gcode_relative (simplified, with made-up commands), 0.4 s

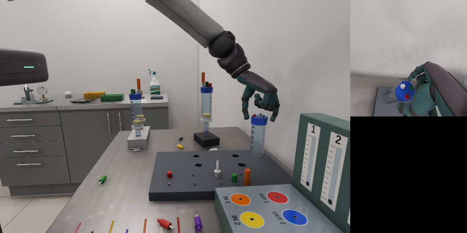R 725 283 145, 0 0 -100, 97 -26 0, 37, tips 15 11 124, 15 82 126, 7 44 68, -10 40 59, -22 40 54. Base. Camera 594 -337 290, -19 95 -23, 98 19 -3

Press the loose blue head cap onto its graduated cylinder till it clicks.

G91 G1 X0.4 Y-0.1 Z18.4 A0.0 B0.0 C0.0 S36.8
M100 (middle) 0.0 -1.4 4.2
M100 (ring) 0.1 -0.7 0.9
M100 (little) 1.0 -1.7 3.6
